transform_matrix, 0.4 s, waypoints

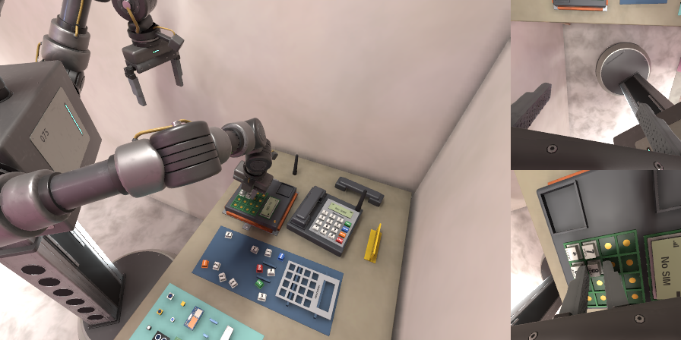R 578 -36 56, -11 19 -97, 78 -59 -21, 19. L 375 71 394, 0 0 -100, -76 -65 0, 110. Base. Camera 495 -614 754, 12 69 -71, 98 -19 -1
right matrix: 0.620 0.777 -0.112 0.578 0.780 -0.595 0.192 -0.036 0.083 -0.207 -0.975 0.056; gripper: 0.019
left matrix: 0.652 -0.758 -0.001 0.375 -0.758 -0.652 0.002 0.071 -0.002 -0.001 -1.000 0.394; gripper: 0.110
base: 0.000 0.000 0.000

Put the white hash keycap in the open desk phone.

right matrix: 0.620 0.777 -0.112 0.578 0.781 -0.595 0.192 -0.036 0.083 -0.206 -0.975 0.058
left matrix: 0.652 -0.758 -0.001 0.375 -0.758 -0.652 0.003 0.070 -0.003 -0.001 -1.000 0.394
